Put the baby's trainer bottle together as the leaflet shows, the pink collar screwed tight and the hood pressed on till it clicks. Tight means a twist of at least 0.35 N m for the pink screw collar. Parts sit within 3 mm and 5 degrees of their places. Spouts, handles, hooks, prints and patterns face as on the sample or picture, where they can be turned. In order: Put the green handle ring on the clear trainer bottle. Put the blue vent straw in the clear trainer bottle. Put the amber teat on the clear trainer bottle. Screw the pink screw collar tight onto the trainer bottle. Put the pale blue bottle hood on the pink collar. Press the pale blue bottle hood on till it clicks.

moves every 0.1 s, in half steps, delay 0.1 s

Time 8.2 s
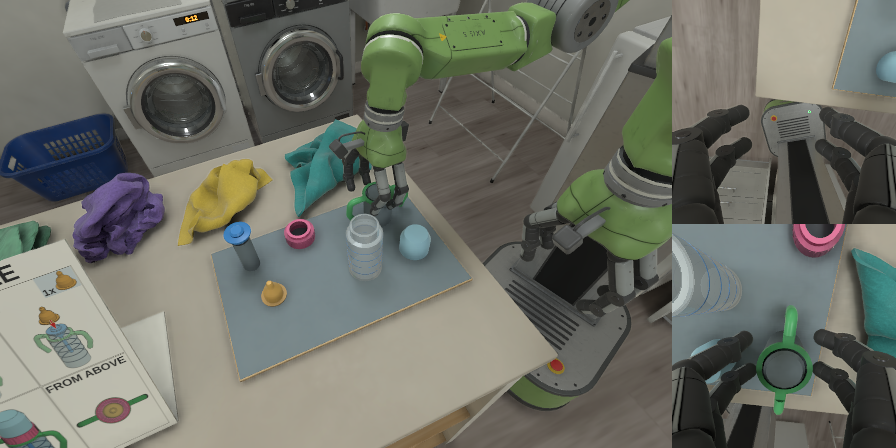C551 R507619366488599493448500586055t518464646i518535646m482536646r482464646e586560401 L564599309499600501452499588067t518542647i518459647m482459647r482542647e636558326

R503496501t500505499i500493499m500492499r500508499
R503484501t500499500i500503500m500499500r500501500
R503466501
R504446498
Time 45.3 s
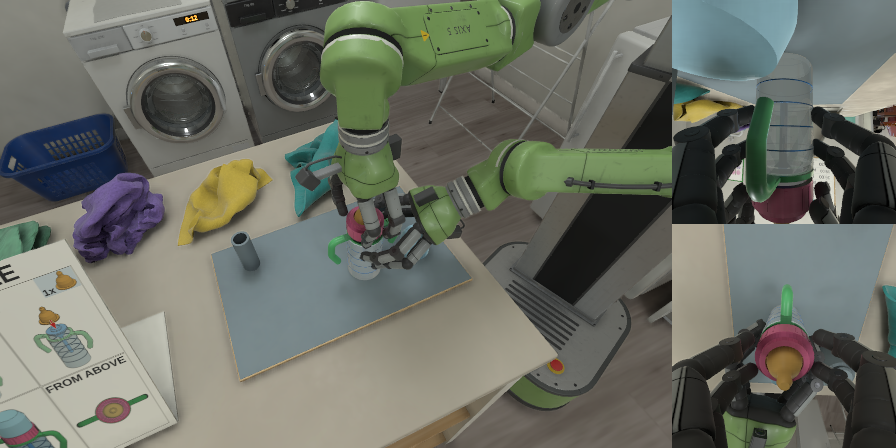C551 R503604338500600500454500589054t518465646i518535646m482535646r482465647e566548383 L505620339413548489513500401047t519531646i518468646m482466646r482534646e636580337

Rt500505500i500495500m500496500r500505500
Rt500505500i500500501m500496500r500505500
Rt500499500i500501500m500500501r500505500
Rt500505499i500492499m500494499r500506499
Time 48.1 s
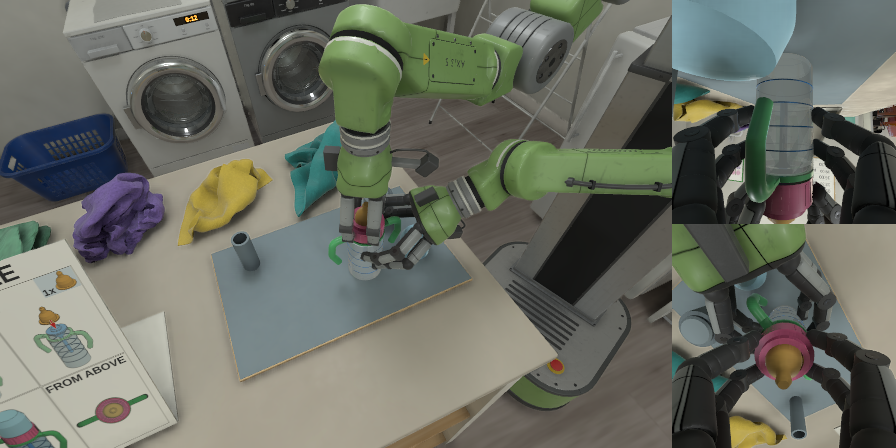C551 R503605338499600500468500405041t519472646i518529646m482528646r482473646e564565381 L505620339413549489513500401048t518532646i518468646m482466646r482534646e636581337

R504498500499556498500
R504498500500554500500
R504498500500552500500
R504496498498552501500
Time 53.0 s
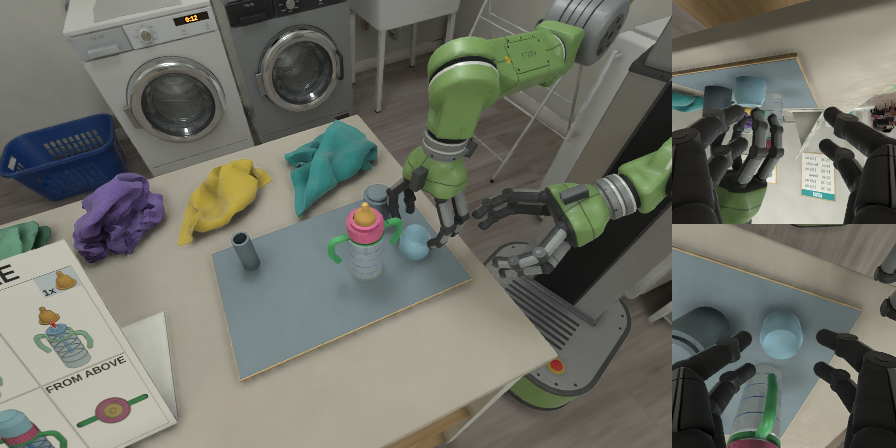C551 R527622348490599491566500425058t519463646i518538647m482537646r482463646e594567402 L554616334413548494506500400076t519546647i518454647m482454647r482546647e685585333

R496548502t500502500i500497500m500497500r500502500
R498540501499500503500t500509499i500488498m500489499r500511499
R501524502t500497501i500504501m500505502r500495502
R503506501r500495501
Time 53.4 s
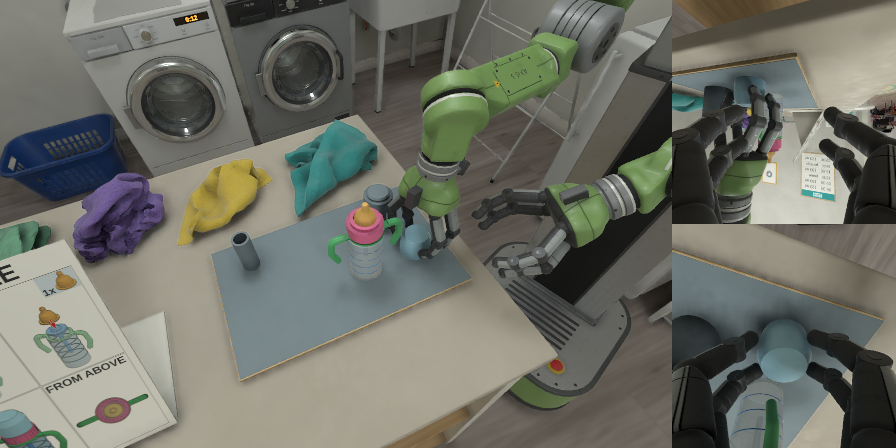C551 R527630348489599491566500425042t519470646i518528646m482529645r482471646e594569402 L554616334413548494506500400076t519546647i518454647m482454647r482546647e685585332

Rt500495501i500507501r500493501
Ri500503500r500497500
Rt500503500i500497500m500496500r500503500
Rt500505500i500495500m500494500r500505500
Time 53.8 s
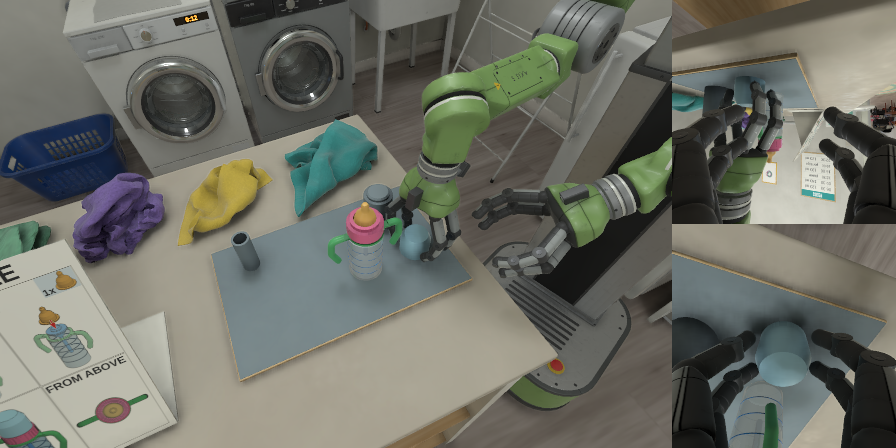C551 R527631348489599491566500425053t519466647i518534647m482534647r482465647e594570402 L554616334413548494506500400076t519546647i518454647m482454647r482546647e685585333

Rt500505500i500495500r500505500
Rt500505500i500495500m500494500r500505500
Rt500506500i500495500m500494500r500505500
Rt500501500i500495500m500499500r500505500
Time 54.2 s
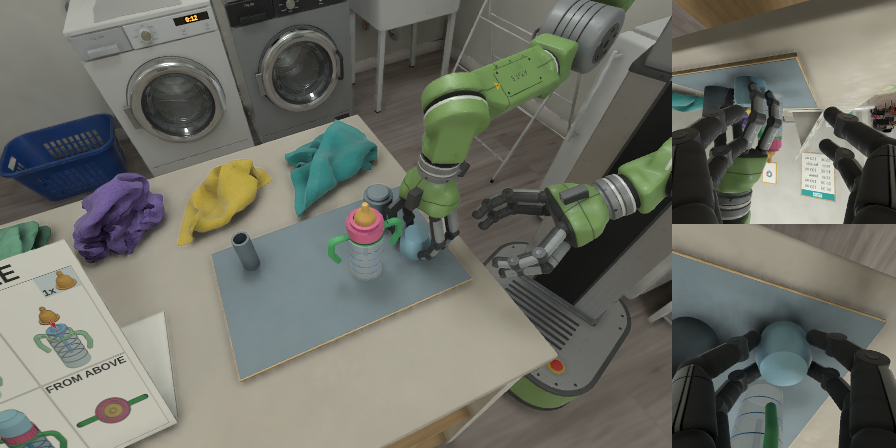C551 R527631348489599491566500425041t519471647i518529647m482529647r482471647e594570402 L554616334413548494506500400076t519546647i518454647m482454647r482546647e685585333

Rt500505499i500494499m500492498r500507499
Rt500515495i500480493m500478492r500520493
Rt500524491i500468487m500465486r500532487
Rt500526489i500465484m500463483r500536484
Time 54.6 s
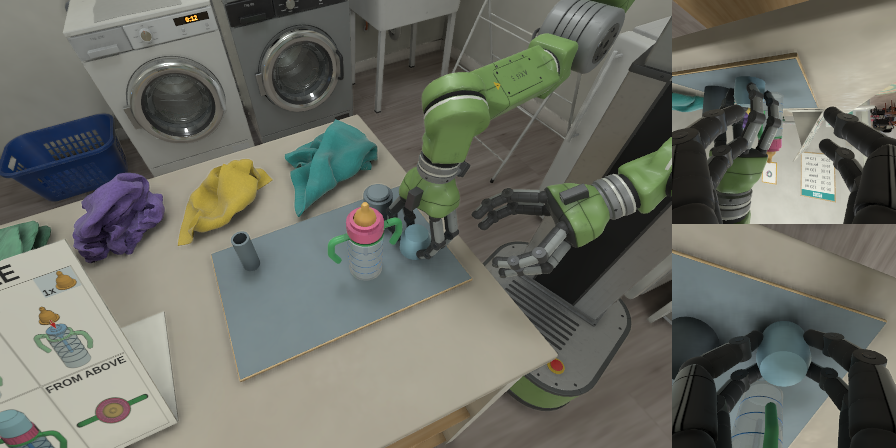C551 R527631348489599491566500425036t519474646i518526646m482526646r482473646e594570402 L554616334413548494506500400076t519546647i518454647m482454647r482546647e685585333

R503496501t500524490i500467485m500466484r500534485
R503484501i500468486m500467485
R501468502m500468486
R501446502
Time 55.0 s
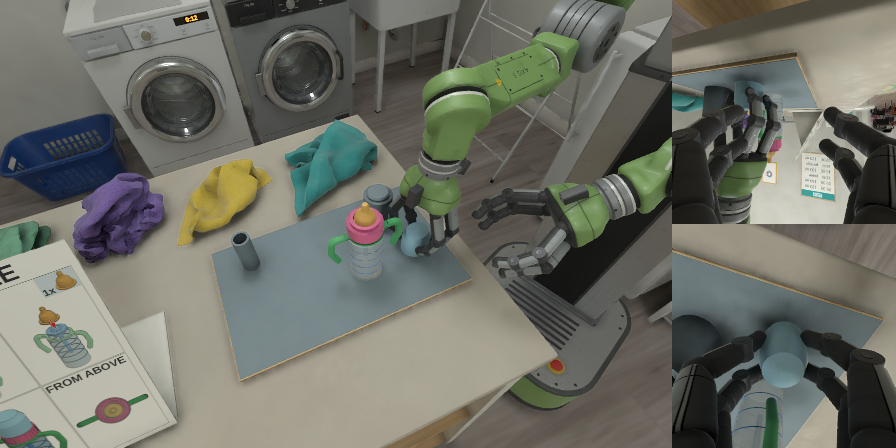C551 R527629348489599491566500425030t519477645i518523645m482523645r482476645e594569402 L554616334413548494506500400076t519546647i518454647m482454647r482546647e685585333

R502426499
R502412499
R502406499
R500404500
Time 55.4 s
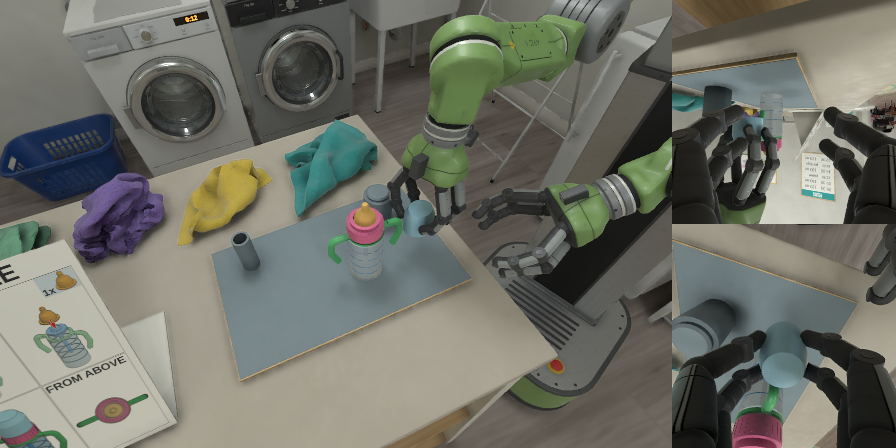C551 R527610348488599490566500425030t519477645i518523645m482523645r482476645e593564401 L554616334413548494506500400076t519546647i518454647m482454647r482546647e685585333

R495402498
R488402496501502497500
R482406492501504497500e462460470
R465418484502506499500e449464461
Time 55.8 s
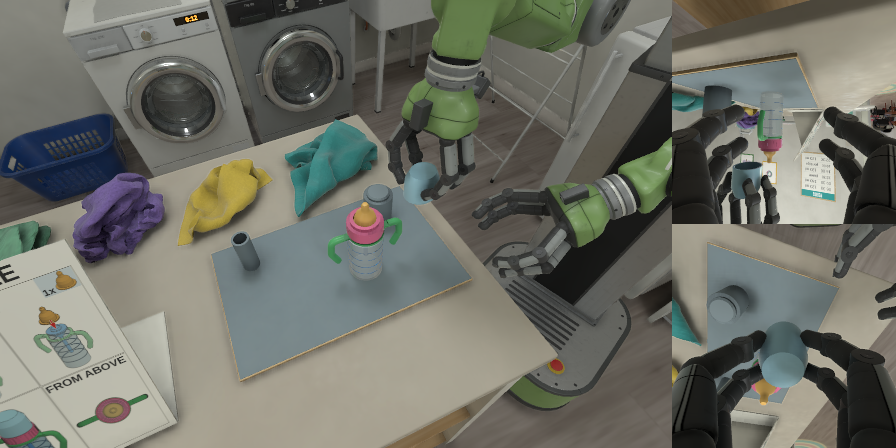C551 R525591347489599491565500424030t519477645i518523645m482523645r482476645e589557398 L554616334413548494506500400076t519546647i518454647m482454647r482546647e685585333

R446436475502508499500e440458456 Le500498500
R429472471503508497500
R424504469501510497500
R440520475500508500500
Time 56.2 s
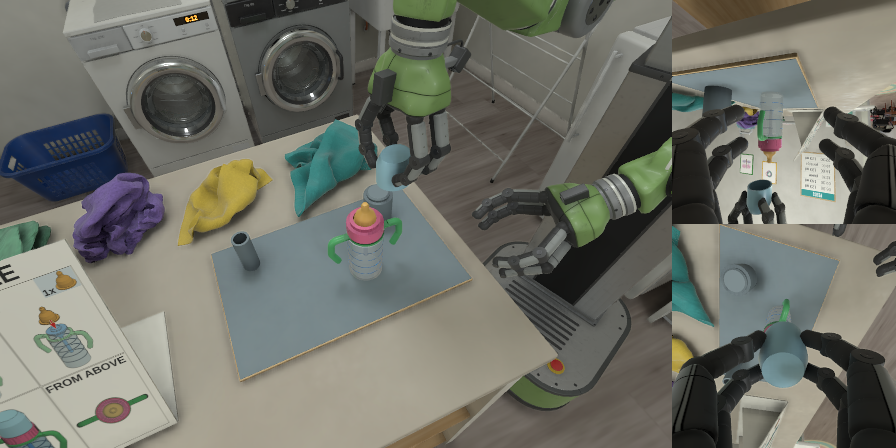C551 R512581342491599493561500420030t519477645i518523645m482523645r482476645e577549389 L554616334413548494506500400076t519546647i518454647m482454647r482546647e685585332

R461524484501506502500
R484516494
hold
hold
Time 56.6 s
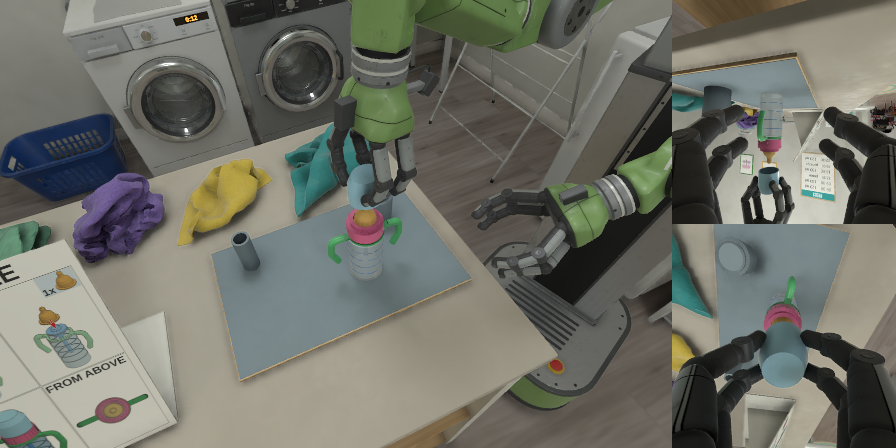C551 R504585338491599494557501418030t519477645i518523645m482523645r482476645e569549384 L554616334413548494506500400076t519546647i518454647m482454647r482546647e685585332

hold
R500502500t499519493i500472489m500472489r500529488
R497506499t499516495i500477492m500477492r500524491
R496506500t500513496i500481494m500480494r500521493
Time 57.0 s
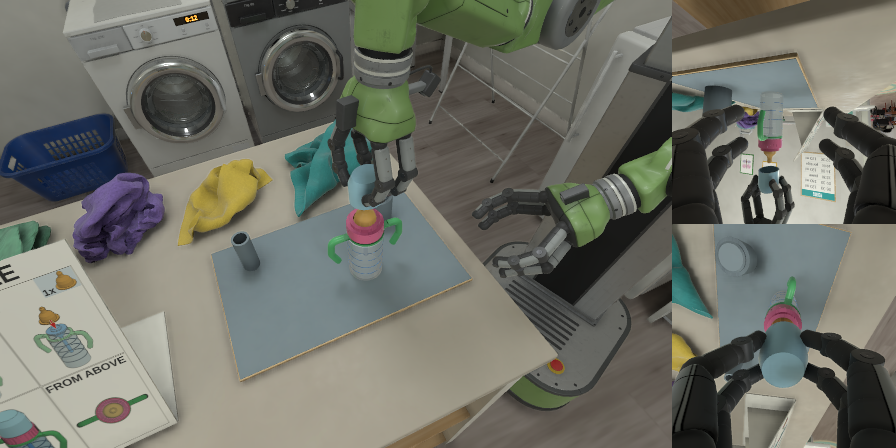C551 R504586338490599494558501418031t518477645i518523645m482523646r482476645e569550384 L554616334413548494506500400076t519546647i518454647m482454647r482546647e685585332

R498504501t500511497i500483495m500483495r500518495
Rt500510497i500485495m500484495r500516495
Rt500509497i500486495m500485495r500515495
Ri500487496m500486496r500514496
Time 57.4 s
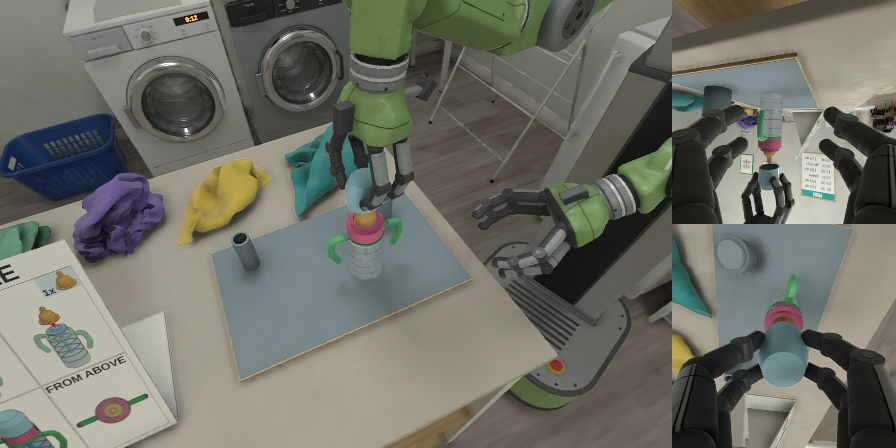C551 R504587338490599494557501418033t518475646i518524646m482524646r482475646e569551384 L554616334413548494506500400076t519546647i518454647m482454647r482546647e685585332

Rt500509497i500488496m500487496r500513496
R500502500t500508498i500490497m500489497r500512497
R500516500t500506498i500491497m500490497r500511497
R503530501t500506499i500492498m500491498r500509498
R503538501t500505499m500491498
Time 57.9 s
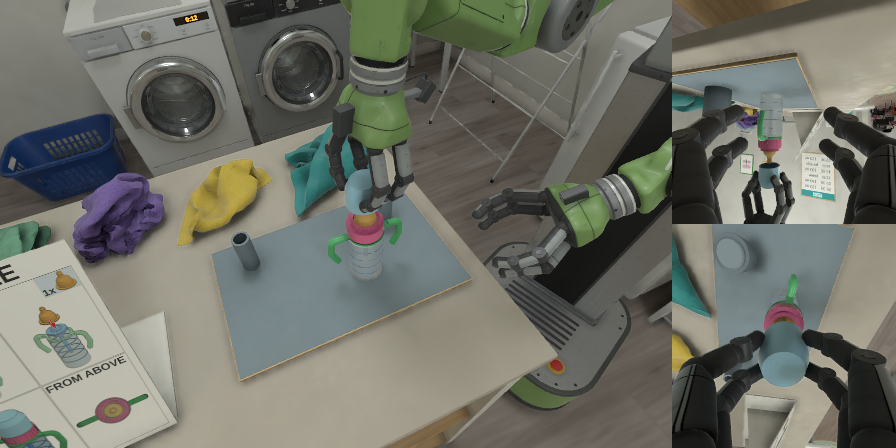C551 R503588338490599494558501418034t519475646i518525646m482525646r482474646e569551384 L554616334413548494506500400076t519546647i518454647m482454647r482546647e685585332

R501536502i500492498m500492498r500508498e503516503
R503522501i500493499e503508501
Rt500505499e500502500
Ri500492498
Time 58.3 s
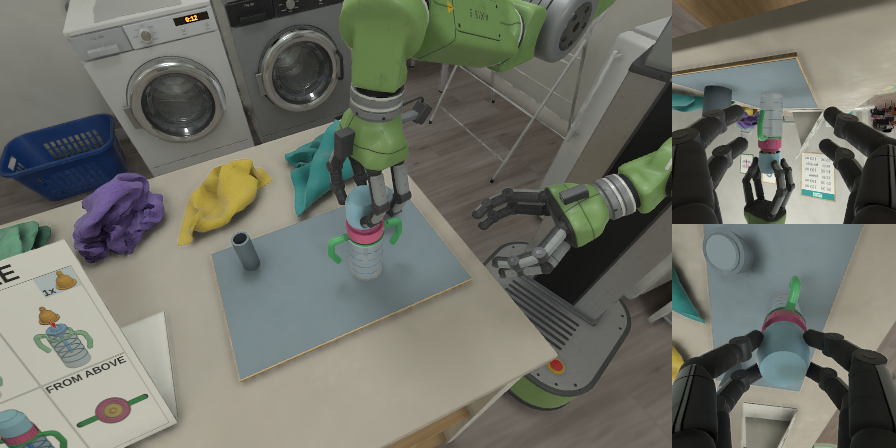C551 R503595338490599494558501418037t519474646i518527646m482526647r482473646e570555385 L554616334413548494506500400076t519546647i518454647m482454647r482546647e685585332

Rr500508498
Rm500491498
R503502501
R503506501i500492498
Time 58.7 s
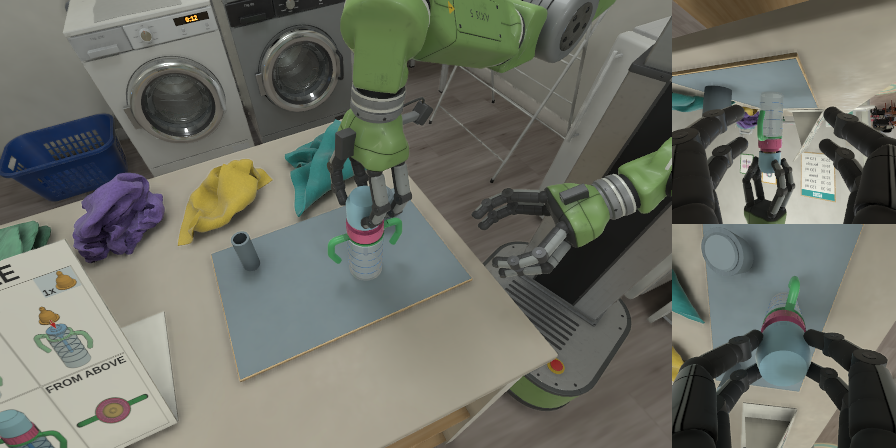C551 R503595338490599494558501418037t519473647i518527646m482526647r482473646e570555385 L554616334413548494506500400076t519546647i518454647m482454647r482546647e685585332

R501510502
R501508502
R503504501
hold
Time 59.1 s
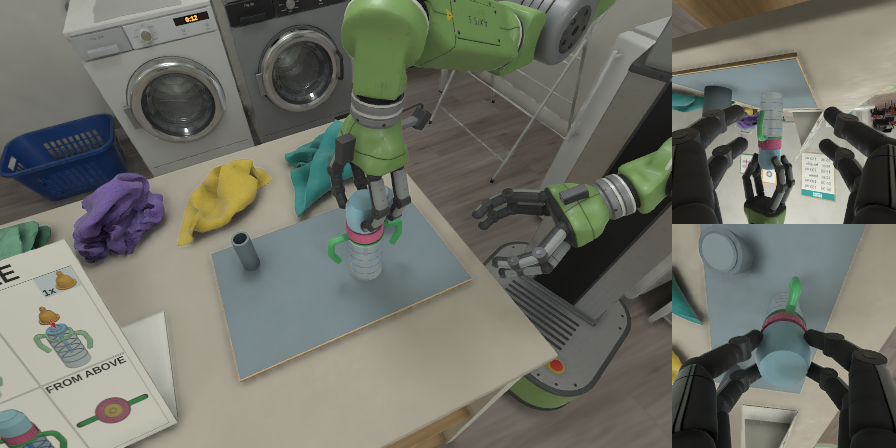C551 R503598338490599494558501418037t519473647i518527646m482527647r482472646e570556385 L554616334413548494506500400076t519546647i518454647m482454647r482546647e685585332

hold
R503500501t499504499i500494499m500494499r500506499
Rt500501500i500498500m500498500r500502500
Rt500499500i500501500m500501500r500499500
Rt500499500i500501500m500501500r500499500
Rt500498500i500502500m500502500r500498500
Rt500498500i500503500m500502500r500498500
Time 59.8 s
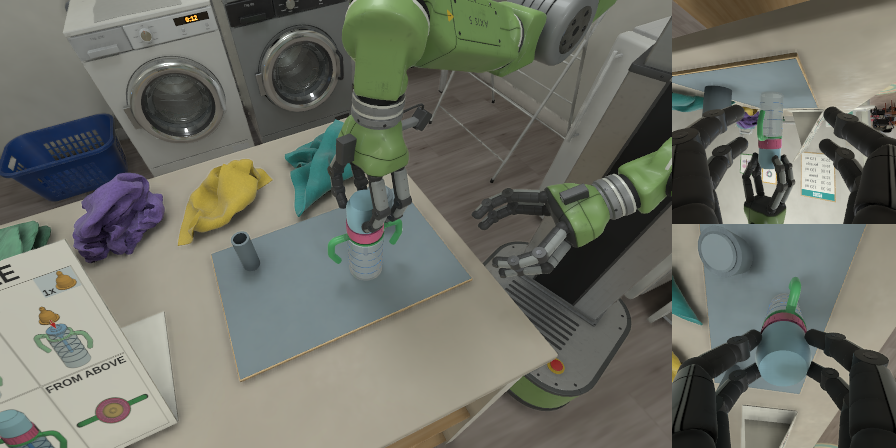C551 R503598338490599494558501418041t519471647i518528647m482528647r482471647e570556385 L554616334413548494506500400076t519546647i518454647m482454647r482546647e685585332

Rt500494500i500506500m500506500r500494500
R500500500t500489500i500511500m500511500r500489500
R500512500502500495500t499487500i500513500m500514500r500487500
R500526500505500491500r500491500
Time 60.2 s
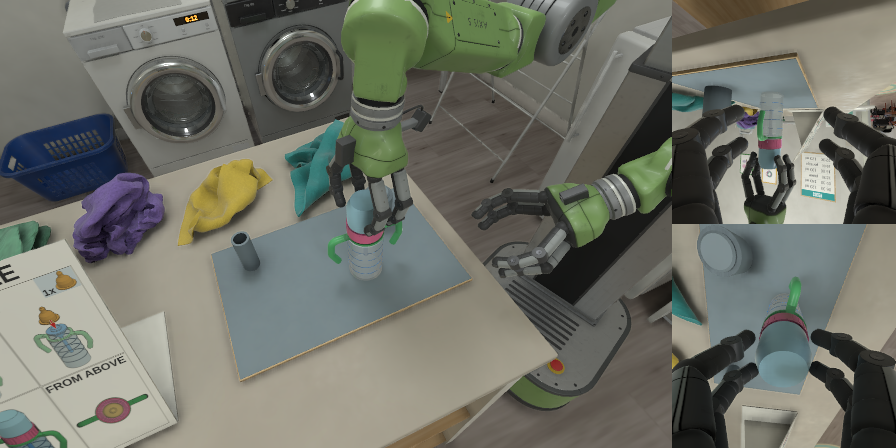C551 R503598338491599494558501418057t519463647i518536647m482536647r482463647e570556385 L554616334413548494506500400076t519546647i518454647m482454647r482546647e685585332

R500538500505500491500
R500546500506500493500
R500548500506500493500
R502542499
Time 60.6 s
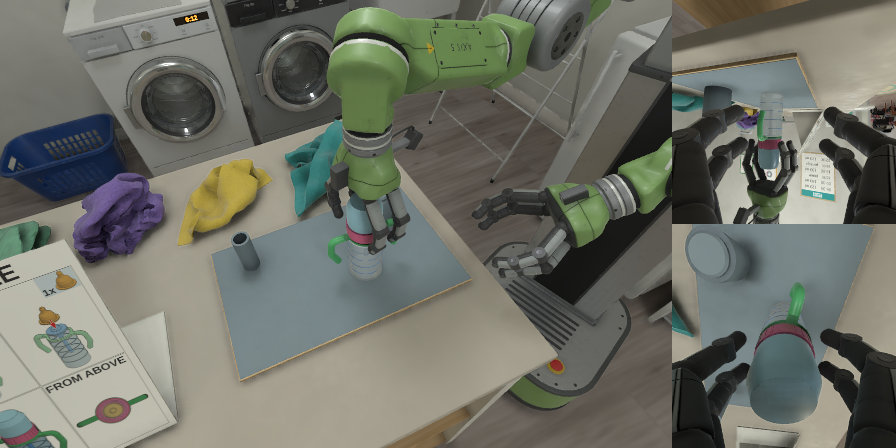C551 R503608338497600499558500418071t518456647i518543647m482544647r482457647e567557384 L554616334413548494506500400076t519546647i518454647m482454647r482546647e685585332

R503532501501500497500
R503522501
R503516501
R501514502
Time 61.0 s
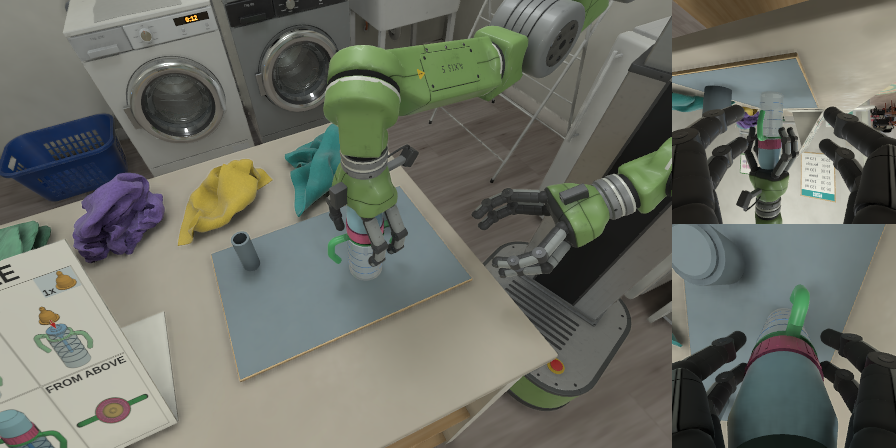C551 R503615338500600500558500418071t518456647i518543647m482544647r482457647e566559383 L554616334413548494506500400076t519546647i518454647m482454647r482546647e685585332

R501512502
R502510499
R503512501
R503514501
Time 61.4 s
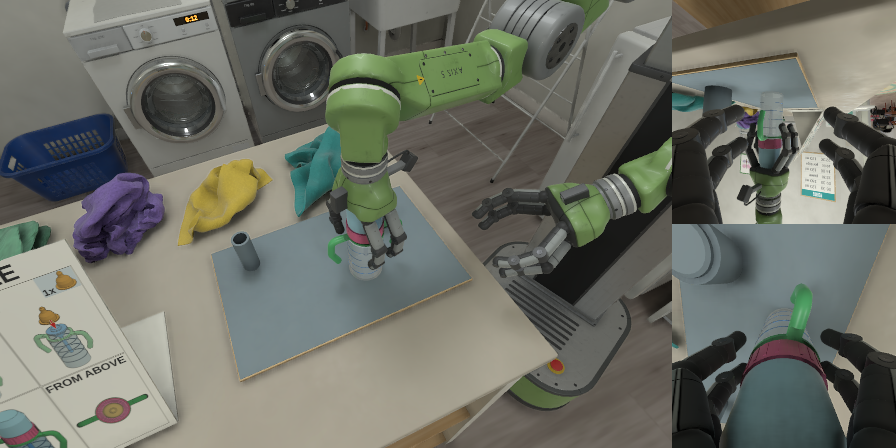C551 R503616338499600499558500418071t518456647i518543647m482544647r482457647e566560383 L554616334413548494506500400076t519546647i518454647m482454647r482546647e685585332

hold
hold
R503518503t500502500i500497500m500498500r500503500
R503522503t500504500i500495500m500496500r500505500
R503524503t500505500m500496500
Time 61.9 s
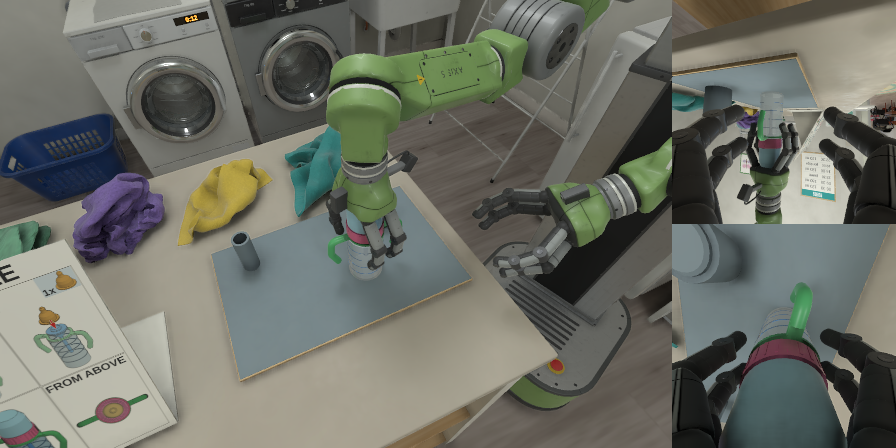C551 R503616338499600499558500418069t518457647i518542647m482543647r482458647e566560383 L554616334413548494506500400076t519546647i518454647m482454647r482546647e685585333

Rt500505500i500495500m500495500r500505500
R503526503t500501500i500498500m500498500r500502500
R503524503t500505499i500492499m500492499r500508499
R504516505t500502500i500499500m500498500r500501500
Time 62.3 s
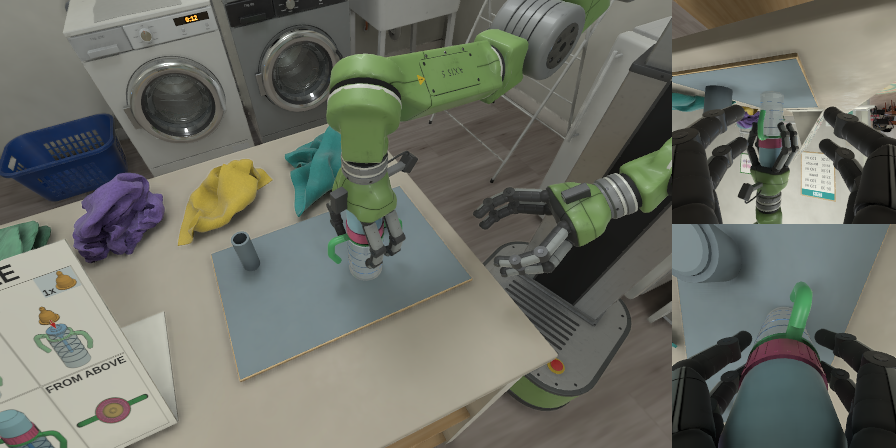C551 R503616338498600499558500418060t518462647i518537647m482539647r482463647e566560383 L554616334413548494506500400076t519546647i518454647m482454647r482546647e685585333

R504502505t500504499i500496499m500496499r500504499
R503480503t500499500i500502500m500501500r500498500
R503454501
R503432501
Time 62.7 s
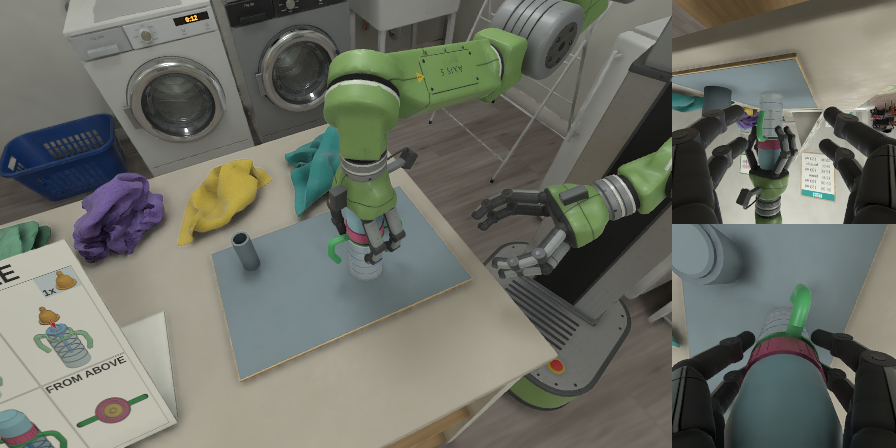C551 R503612338500600500558500418055t518464646i518535646m482536646r482465646e566558383 L553616334413549494506500400076t519546647i518454647m482454647r482546647e685585333

R505430502
R505442502
R503458501e494470496 Le498502501
R500474500
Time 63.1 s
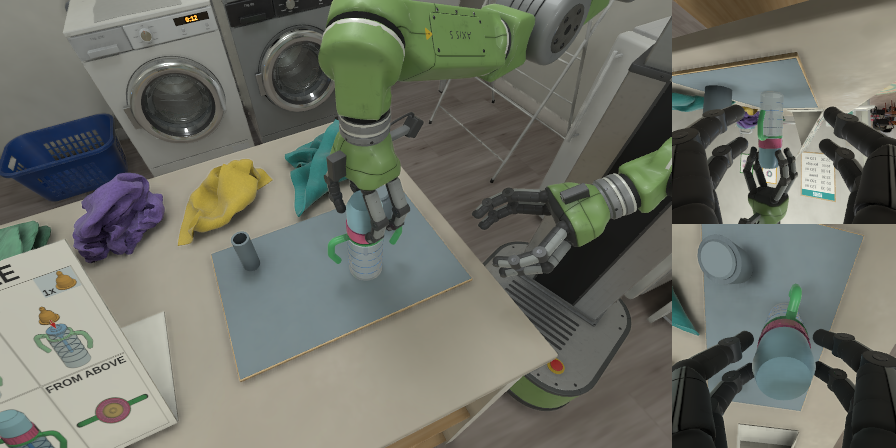C551 R503599338499600500558500418056t518463646i518536646m482536647r482464646e565552382 L554616334413548494506500400076t519546647i518454647m482454647r482546647e685585332

R500486500
hold
R503496501
hold
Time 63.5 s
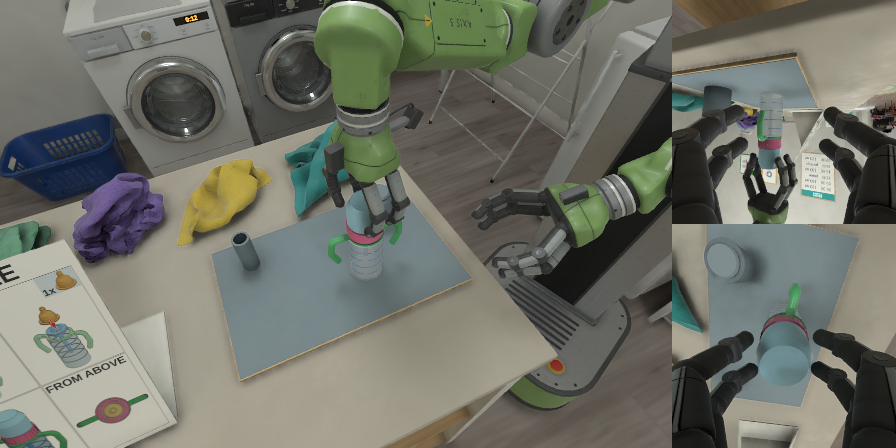C551 R503598338500600500558500418056t518463646i518536646m482536647r482464646e565551382 L554616334413548494506500400076t519546647i518454647m482454647r482546647e685585332

hold
Rt500503500i500497500m500497500r500503500
Rt500505500i500495500m500495500r500505500
Rt500505500
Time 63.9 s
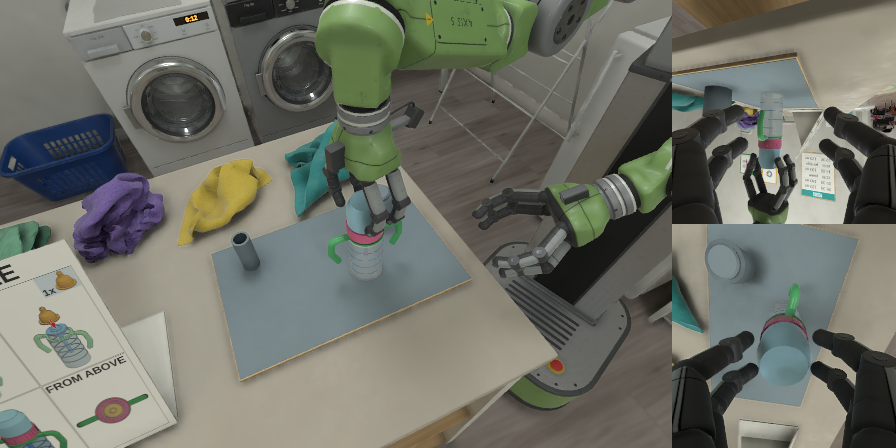C551 R503598338499600500558500418054t518465647i518535646m482535647r482465646e565551382 L554616334413548494506500400076t519546647i518454647m482454647r482546647e685585332

Rt500505500i500495500m500495500r500505500
R503500501t500505500i500495500m500495500r500505500
Rt500505500m500495500r500505500
Rt500505500i500495500m500495500r500505500
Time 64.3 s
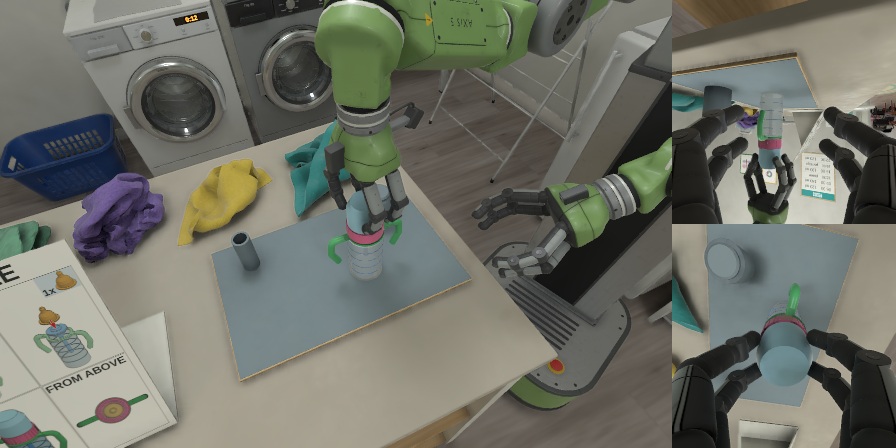C551 R503598338499600500558500418041t518472647i518529646m482529647r482472646e565551382 L554616334413548494506500400076t519546647i518454647m482454647r482546647e685585332

Rt500499500i500501500m500499500r500501500
Rt500503499i500495499m500495499r500504499
Rt500507498i500490498m500489497r500510498
Rt500510498i500487497m500487497r500512497
R503496501t500508498i500490497m500489497r500510497
R503492501t500506498i500491498m500491498r500508498
R503490501
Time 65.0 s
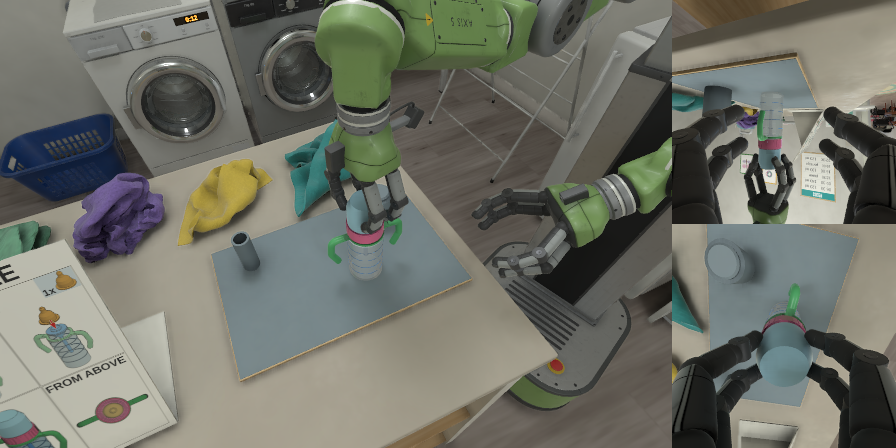C551 R503597338499600500558500418038t518473646i518527646m482527646r482473646e565551382 L554616334413548494506500400076t519546647i518454647m482454647r482546647e685585332

R502490499
hold
hold
hold
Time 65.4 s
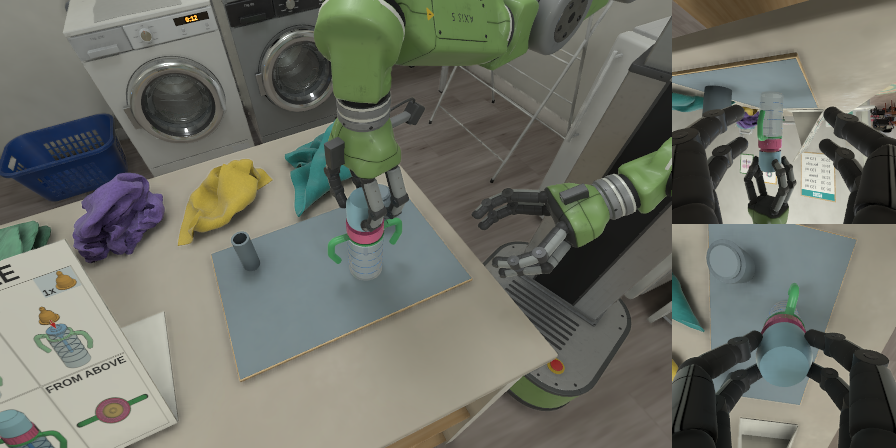C551 R503596338499600500558500418039t518473646i518527646m482527646r482473646e565550382 L554616334413548494506500400076t519546647i518454647m482454647r482546647e685585332

R503480501
R503462501
R503454501
R503458501
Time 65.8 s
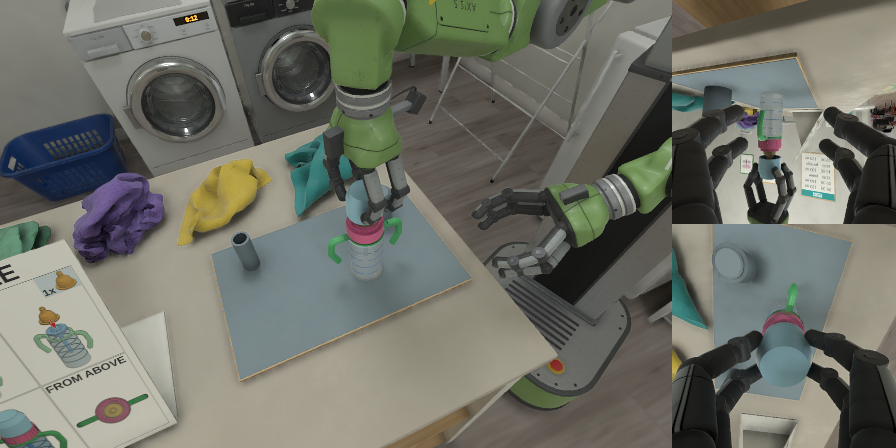C551 R503591338499600500558500418039t518473646i518527646m482527646r482473646e565548382 L554616334413548494506500400076t519546647i518454647m482454647r482546647e685585332

R503474501
hold
hold
R503518501
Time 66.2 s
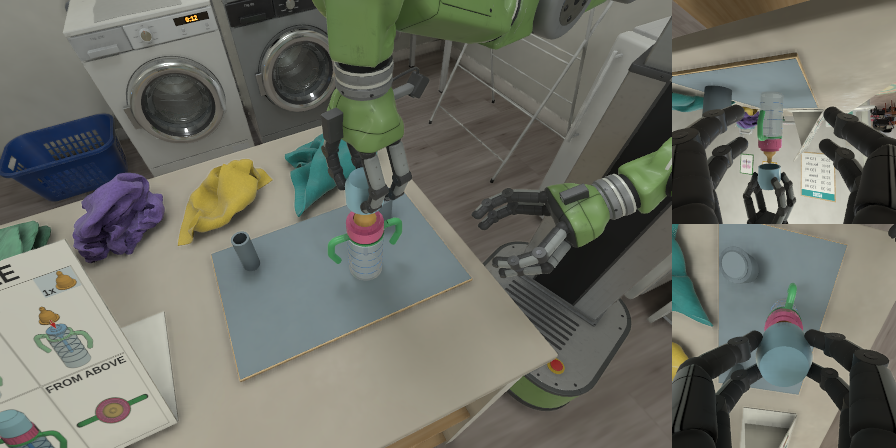C551 R503587338499600500558500418039t518473646i518527646m482527646r482473646e564545381 L554616334413548494506500400076t519546647i518454647m482454647r482546647e685585332

R503538503
R502542504
R501534502
R502526499
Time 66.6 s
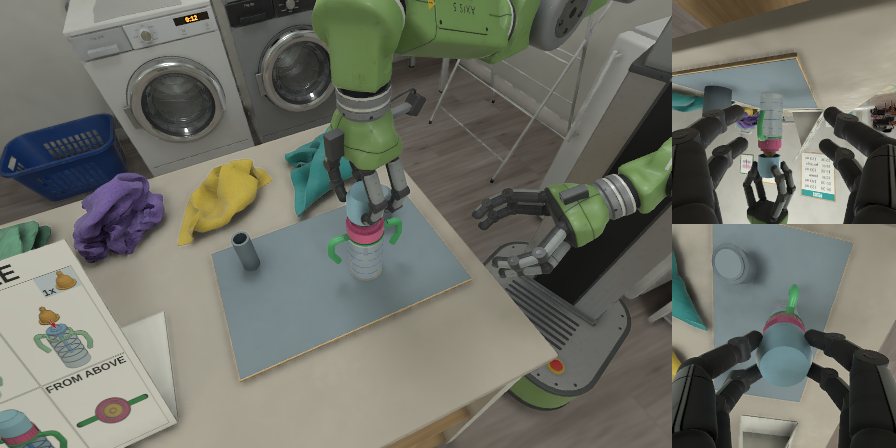C551 R503594338500600500558500418039t518473646i518527646m482527646r482473646e565549382 L554616334413548494506500400076t519546647i518454647m482454647r482546647e685585332

R503520501
R503508501
R503502501
hold
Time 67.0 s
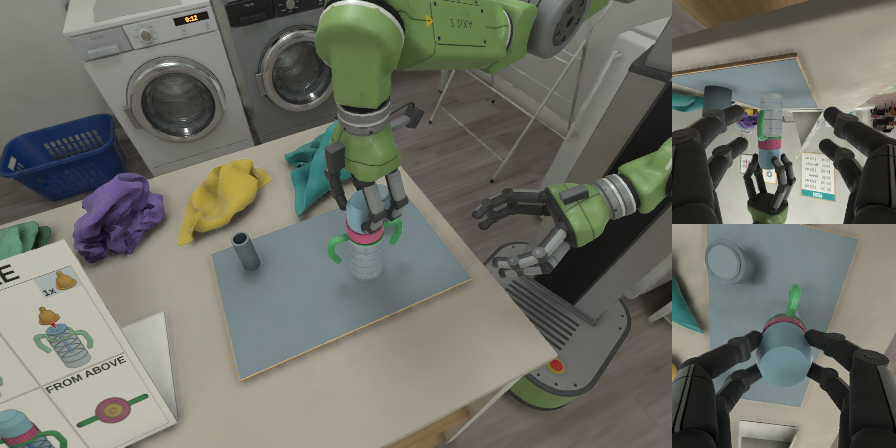C551 R503598338499600500558500418039t518473646i518527646m482527646r482473646e565552382 L554616334413548494506500400076t519546647i518454647m482454647r482546647e685585332

hold
Rt500504499i500494498m500493498r500506498
R503500501t500501500i500498500m500498500r500502500
Rt500499500i500501500m500501500r500499500
Rt500499500i500501500m500501500r500499500
Rt500498500i500502500m500502500r500498500
Rt500498500i500502500m500502500r500498500
Rt500494500i500506500m500507500r500494500
R503500501t500489500i500511500m500512500r500489500
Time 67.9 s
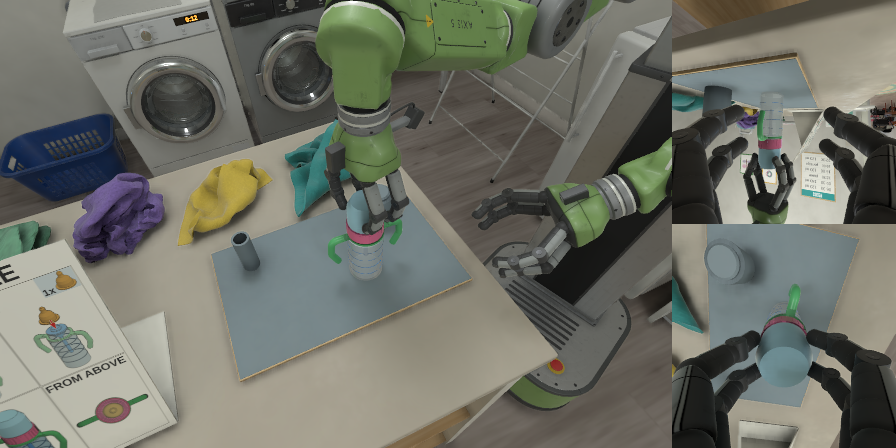C551 R503598338500600500558500418044t519470646i518530646m482529647r482471646e565552382 L554616334413548494506500400076t519546647i518454647m482454647r482546647e685585332

R502512499t500489500i500512500m500512500r500488500
R500530500r500491500
R500544500
R500552500
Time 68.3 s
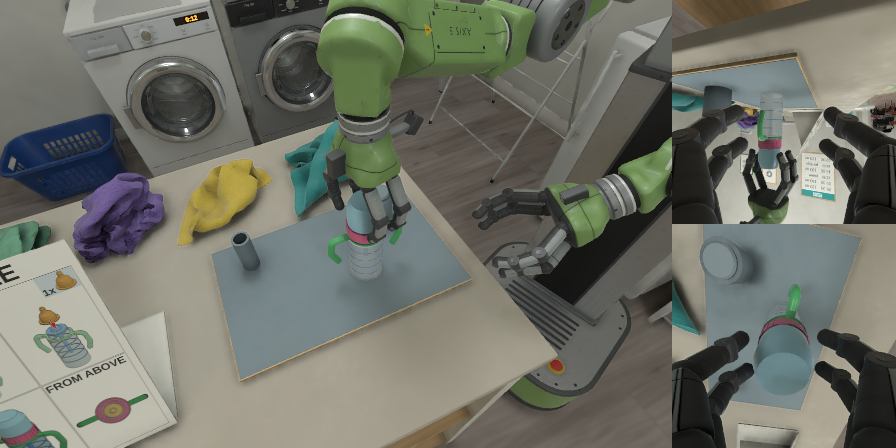C551 R503601338500600500558500418067t519459646i518541646m482541647r482459646e565553382 L554616334413548494506500400076t519546647i518454647m482454647r482546647e685585332

R503552501t500499500
R503548501
R503536501
R501524502
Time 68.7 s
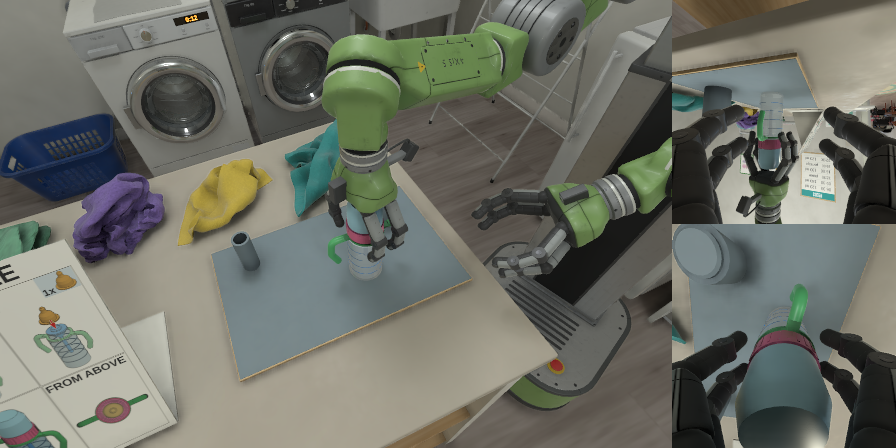C551 R503613338500600500558500418069t519457646i518543646m482542647r482457646e566559383 L554616334413548494506500400076t519546647i518454647m482454647r482546647e685585332

R501518502
R503518501
R503524501
R503530503
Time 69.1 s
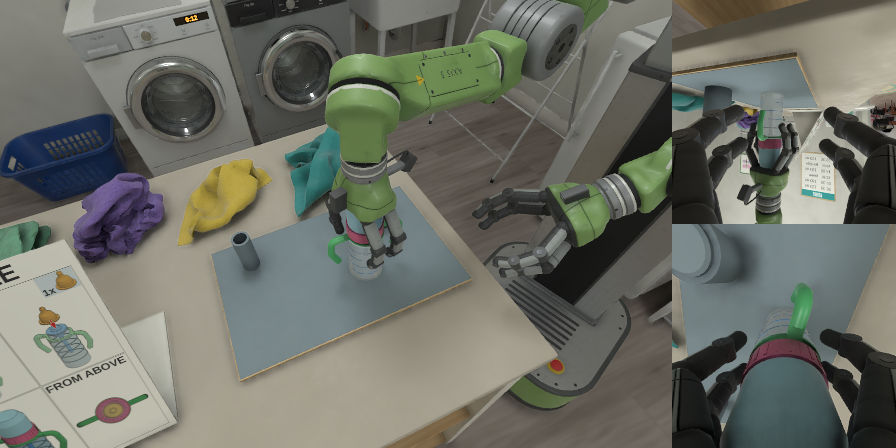C551 R503616338499600499558500418070t519457646i518543646m482542647r482457646e566560383 L554616334413548494506500400076t519546647i518454647m482454647r482546647e685585332

R503536503
R503542503
R504542505
R507544506
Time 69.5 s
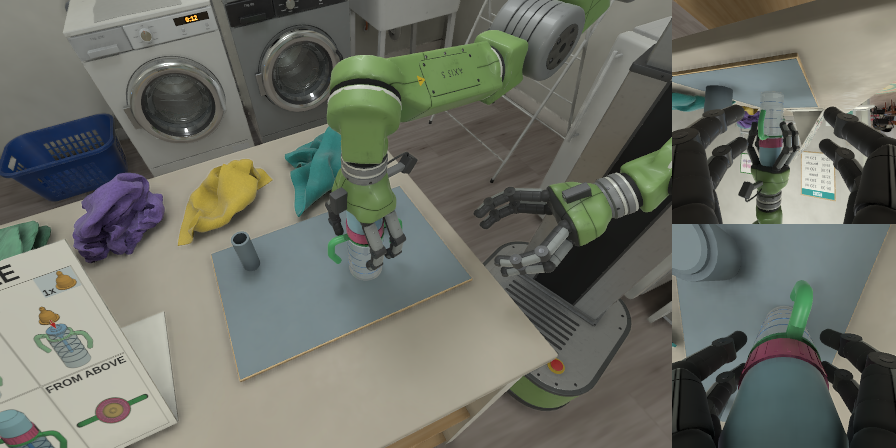C551 R502617338498600498558500418070t519457646i518543646m482542647r482457646e566561383 L555616334412548494506500400076t519546647i518454647m482454647r482546647e685585333

hold
hold
R504548505t500505500m500495500r500505500
R504552505
Rt500505500m500495500r500505500
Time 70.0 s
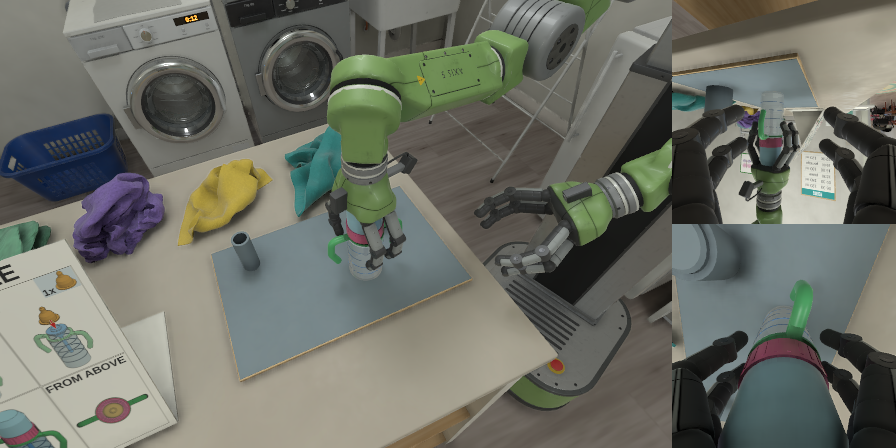C551 R502617338497600498558500418066t519461646i518543646m482539647r482461646e565561383 L555616334412548494506500400076t519546647i518454647m482454647r482546647e685585333

R507550506t500501500i500495500
R507538506t500504499i500490499m500493499r500507499
R504524505
R504502505t500508499i500489499m500490499r500510499
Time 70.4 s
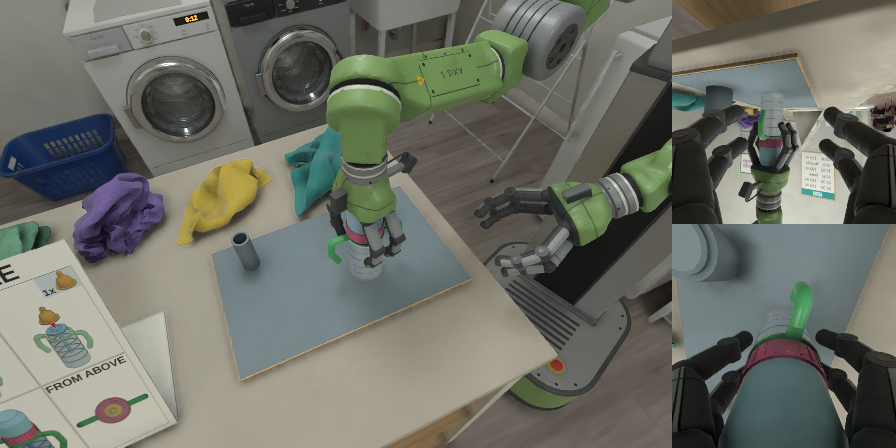C551 R503617338499600499558500418056t519464646i518536646m482534646r482466646e565561382 L554616334413548494506500400076t519546647i518454647m482454647r482546647e685585333

R504478505t500499501i500502501m500503501r500497501
R503450503m500506501
R503428501t500496501r500494501
R507426501t500498500r500497500e496460495 Le500500500
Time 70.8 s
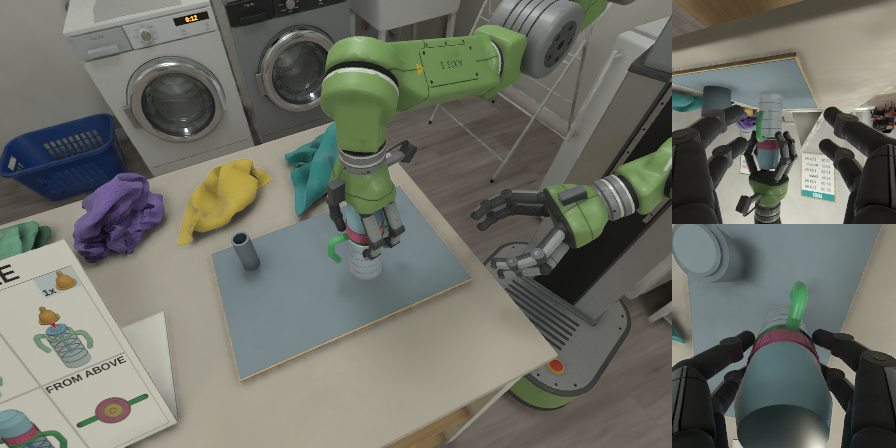C551 R502610338499600500558500418055t519464647i518536646m482535647r482465647e566559383 L553616334413549494506500400076t519546647i518454647m482454647r482546647e685585332

R505436502m500501500r500499500
R503456501
R500476500
hold
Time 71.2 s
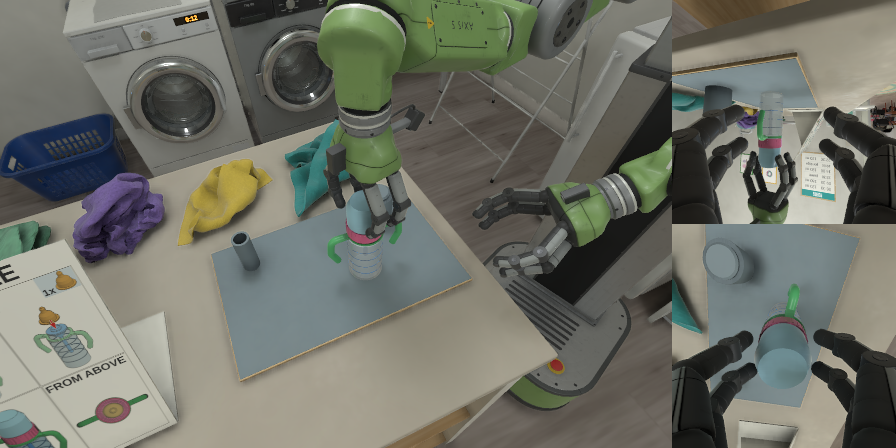C551 R503598338499600500558500418057t519463646i518537647m482536647r482463647e565552382 L554616334413548494506500400076t519546647i518454647m482454647r482546647e685585332

hold
hold
hold
Rt500505500i500495500m500495500r500505500
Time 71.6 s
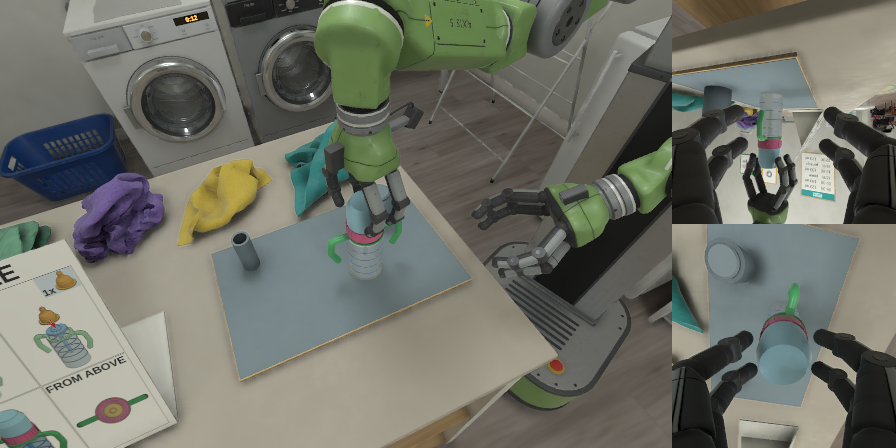C551 R503598338499600500558500418058t519463646i518537647m482536647r482463647e565551382 L554616334413548494506500400076t519546647i518454647m482454647r482546647e685585332

hold
Rt500505500i500495500m500495500r500505500
Rt500505500i500495500m500495500r500505500
Rt500505500i500495500m500495500r500505500
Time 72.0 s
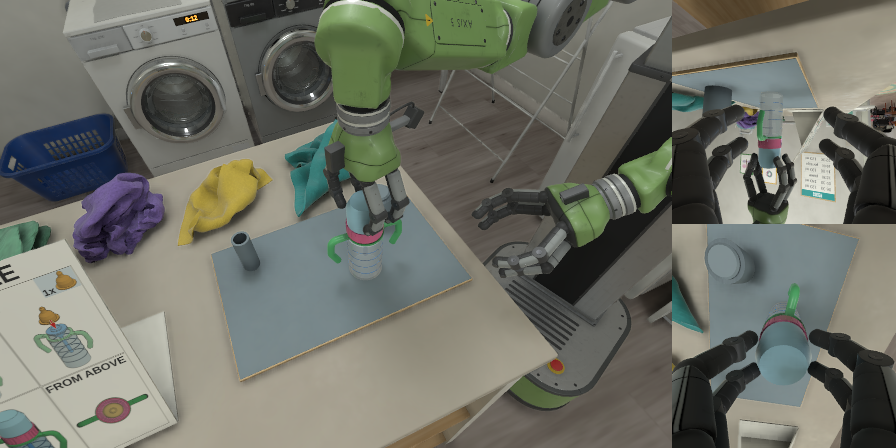C551 R503598338499600500558500418048t519468647i518532647m482532647r482468647e565551382 L554616334413548494506500400076t519546647i518454647m482454647r482546647e685585332

Rt500505500i500495500m500495500r500505500
Rt500502500i500495500m500495500r500505500
Rt500499500i500499500m500499500r500502500
Rt500504499i500495499m500495499r500505499
Rt500509498i500490497m500490497r500511497
Rt500508498
hold
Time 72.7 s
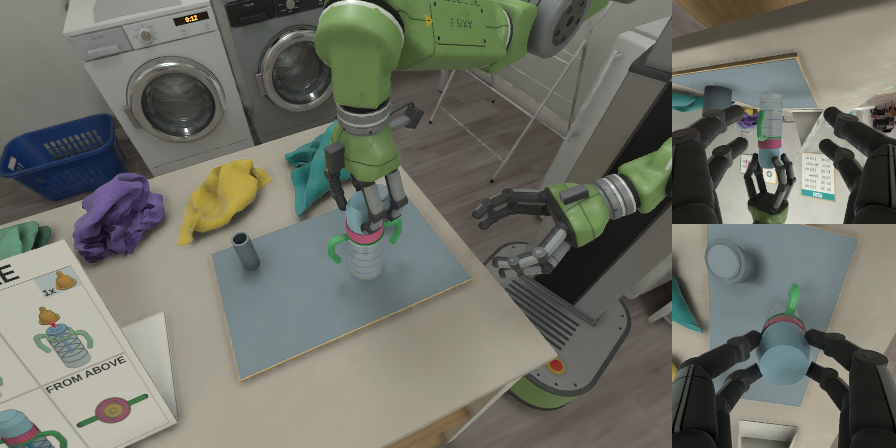C551 R503598338500600500558500418039t519473647i518527647m482527647r482473647e565551382 L554616334413548494506500400076t519546647i518454647m482454647r482546647e685585332

hold
R503494501
R503490501
R502490499
R502492499
